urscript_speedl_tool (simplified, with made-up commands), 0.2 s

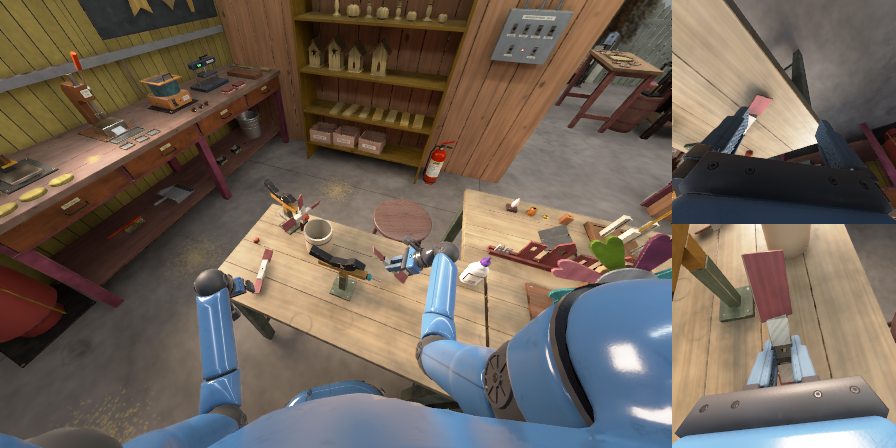R 216 779 452, -64 74 23, 35 1 94, 23. L -351 767 330, -9 96 28, -93 2 -36, 94. Base. Camera 877, 0 76 65, 100 0 0

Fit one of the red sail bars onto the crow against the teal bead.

right: speedl(in_tool([0.027, -0.107, -0.054, -0.03, 0.69, 0.03]), a=5)
right: rq_move(218)
left: speedl(in_tool([0.000, 0.000, 0.000, 0.00, 0.00, 0.00]), a=5)
left: rq_move(0)
set_base([0.000, 0.000, 0.00])
